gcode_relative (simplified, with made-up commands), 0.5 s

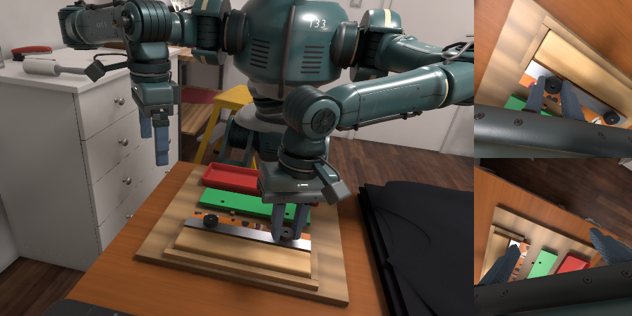R 449 -204 142, 0 1 -100, -78 -62 -1, 110. L 516 59 58, 0 0 -100, 35 -94 0, 25. Base. Camera 936 34 400, -88 -14 -46, -20 98 8

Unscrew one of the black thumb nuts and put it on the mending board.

T2 G91 G1 X-0.2 Y-0.3 Z1.2 A-0.1 B0.3 C56.5 S21.9
